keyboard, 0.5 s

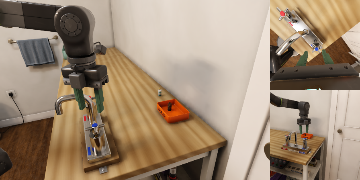R -139 251 421, 0 100 1, 95 0 -31, 50. Camera 1262, -2 44 90, 100 5 0

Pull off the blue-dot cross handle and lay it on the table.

> d3 f34 s8 e7
